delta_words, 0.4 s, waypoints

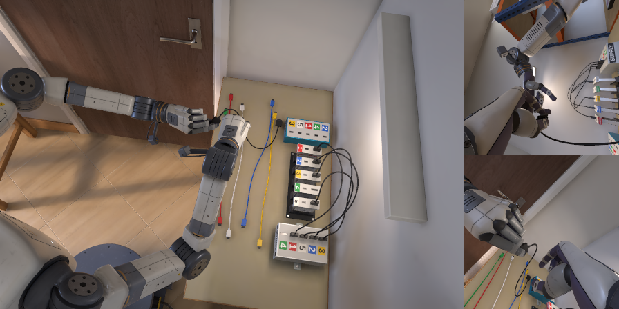R 43 931 482, 21 92 32, 14 -35 92, 14, tips 15 26 125, 15 67 125, 7 44 74, -10 40 66, -22 39 59. L -19 941 516, 96 23 19, -29 59 75, 0, tips 15 -40 124, 16 -60 125, 7 -45 63, -10 -43 56, -22 -42 51. Base. Camera 2000, 4 91 40, 100 -4 0

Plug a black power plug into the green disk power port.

R down 29 away 1 tipaway 4 cw 9 tipright 1 open 1t500500500i500500500m500500500r500501499l500500500 L right 2 up 69 away 22 tipnear 22 cw 1 tipright 2t501492498i501508498m500500500r500501500l501502501
